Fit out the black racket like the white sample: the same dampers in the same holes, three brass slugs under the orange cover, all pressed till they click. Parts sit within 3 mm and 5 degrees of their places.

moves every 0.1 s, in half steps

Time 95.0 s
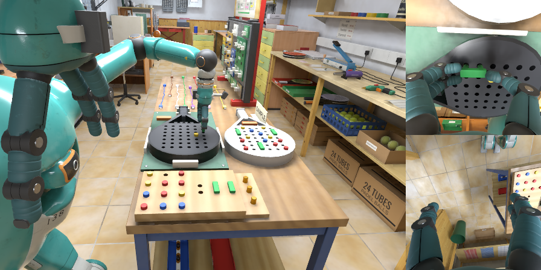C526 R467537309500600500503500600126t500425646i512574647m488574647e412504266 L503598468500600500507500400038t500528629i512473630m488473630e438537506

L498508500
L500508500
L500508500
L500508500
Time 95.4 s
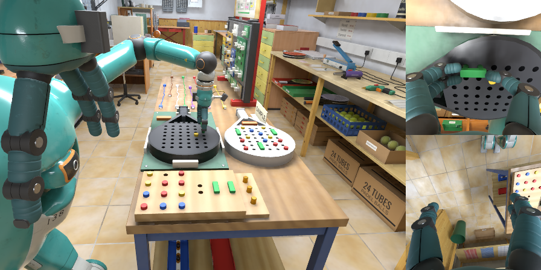C526 R467537309500600500503500600126t500425646i512574647m488574647e412504266 L502600468500600500507500400038t500528629i512473630m488473630e438537506

L500510500
hold
hold
hold
L500502500t500488495i500509497m500509497
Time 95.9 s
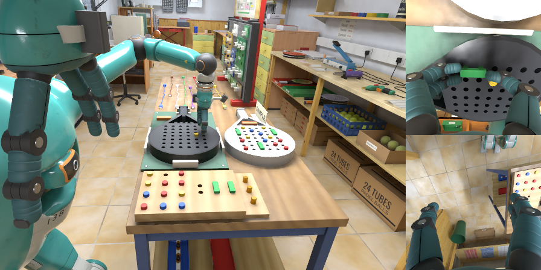C526 R467537309500600500503500600126t500425646i512574647m488574647e412504266 L503601468500600500507500400038t500528629i512473630m488473630e438538506

L500506500t500482491i500514494m500514494
L500510500t500481491i500516494m500516494
L500512500i500516493
L500512500
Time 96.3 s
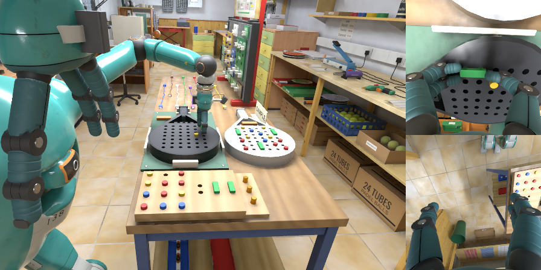C526 R467537309500600500503500600126t500425646i512574647m488574647e412504266 L503603468500600500507500400037t500527629i512473630m488473631e438538506

L500512500
L500512500
L500516500
L500520500
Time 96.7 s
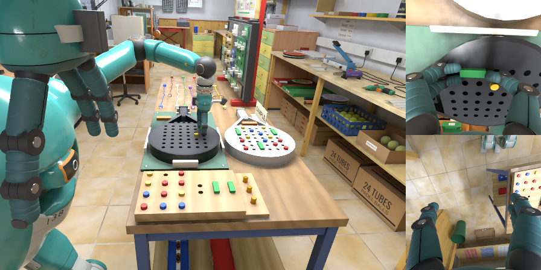C526 R467537308500600500503500600126t500425646i512574647m488574647e412503266 L503604468501600500507500400037t500527629i512473630m488473631e438538506

L500524502
hold
L500522500
hold
hold
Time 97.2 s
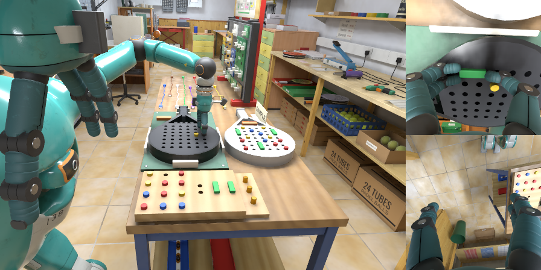C526 R467537308500600500503500600126t500425646i512574647m488574647e412504266 L503604468501600500508500400038t500527628i512472630m488472630e438538506

L500510502t500490496i500510497m500510497
L500502502t500499500i500501500m500501500
L500498500t500501500i500499500m500499500
L500496500500500500500t500503500i500497500m500497500
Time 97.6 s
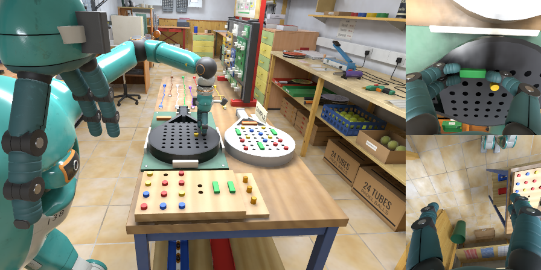C526 R467537308500600500503500600126t500425646i512574647m488574647e412504266 L503604468500600500507500400040t500529629i512471630m488472630e438539506

L500490500t500503500i500497500m500497500
L500482498t500496500i500502500m500503499
L497474486500496500500t500488497i500509498m500509497
L493472471500492500500t500482494i500515495m500515495e509486491
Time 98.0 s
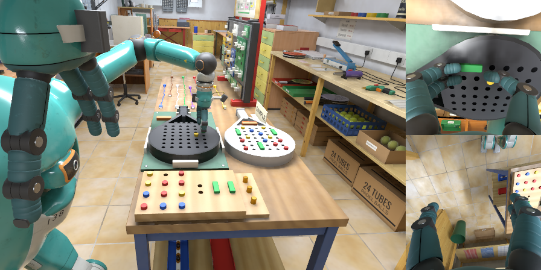C526 R467537309500600500503500600126t500425646i512574647m488574647e412504266 L502600467500600500509500400035t500525628i512473630m488474629e438538506

L488480443500488500500t500496501i500505501m500504501e515484488
L484488421500484500500t500504504i500502503m500502503
L482494409500480500500t500505504i500502503m500502503
L480498406500478500500t500500502
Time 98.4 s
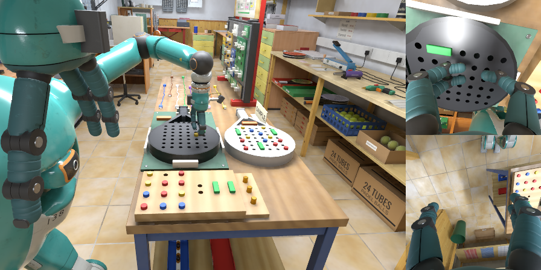C526 R467537309500600500503500600126t500425646i512574647m488574647e412503266 L498597449500600501523500403023t500521629i512481631m488481630e444535502

L478500404500476500500t500498499i500502499m500502499
L480502404500474500500t500490495i500508496m500508496e548482461
L480500404498474500500t500497498i500502499m500502499
L480500404498476500500t500494498i500505499m500505499
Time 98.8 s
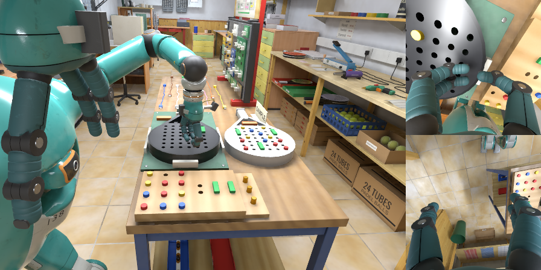C526 R467537308500600500503500600126t500425646i512574647m488574647e412504266 L493597427500600500541500409012t500515627i512486629m488486628e454532493

L480504406500476500500t500503503i500497502m500497502
L480512408500478500500i500497502
L481522420498482500500t500504502m500496502e546494443
L485532439498484500500e535496452
